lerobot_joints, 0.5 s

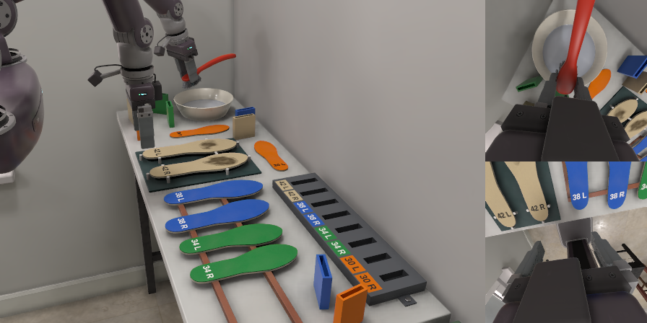R joints -40 32 23 102 0 24 40, 346 54 166, 0 0 -100, 0 -100 0, 94. L joints 34 65 9 55 4 35 -12, 562 518 142, 24 12 -96, 42 -91 -1, 36. Torso joints 803. Base. Camera 229 -943 598, 30 84 -46, 94 -33 0
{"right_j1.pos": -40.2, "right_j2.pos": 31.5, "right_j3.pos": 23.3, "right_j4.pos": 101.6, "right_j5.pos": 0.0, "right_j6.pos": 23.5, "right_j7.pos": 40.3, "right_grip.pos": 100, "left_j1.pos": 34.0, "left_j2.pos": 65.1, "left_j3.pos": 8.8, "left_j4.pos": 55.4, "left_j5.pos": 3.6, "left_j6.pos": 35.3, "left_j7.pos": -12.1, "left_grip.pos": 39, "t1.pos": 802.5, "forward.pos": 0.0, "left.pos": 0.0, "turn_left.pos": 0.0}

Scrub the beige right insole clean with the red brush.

{"right_j1.pos": -40.3, "right_j2.pos": 31.5, "right_j3.pos": 23.3, "right_j4.pos": 101.7, "right_j5.pos": 0.0, "right_j6.pos": 23.5, "right_j7.pos": 40.3, "right_grip.pos": 100, "left_j1.pos": 30.0, "left_j2.pos": 73.5, "left_j3.pos": 7.1, "left_j4.pos": 47.6, "left_j5.pos": -8.3, "left_j6.pos": 33.6, "left_j7.pos": 19.2, "left_grip.pos": 29, "t1.pos": 802.6, "forward.pos": 0.0, "left.pos": 0.0, "turn_left.pos": 0.0}
